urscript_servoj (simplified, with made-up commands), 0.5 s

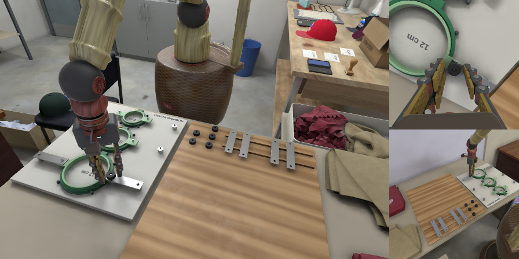R joints -18 32 25 80 0 42 143, 644 200 60, 0 0 -100, -82 57 0, 34. Torso joints 214. Base. Camera 832 615 559, -62 -45 -64, -61 79 4
servoj([-0.3146, 0.5600, 0.4433, 1.4002, -0.0023, 0.7307, 2.4954])
rq_move(190)
set_torso([0.214])
set_base([0.000, 0.000, 0.0000])

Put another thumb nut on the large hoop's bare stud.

servoj([-0.3186, 0.5210, 0.4367, 1.4213, -0.0050, 0.7522, 2.4776])
rq_move(182)
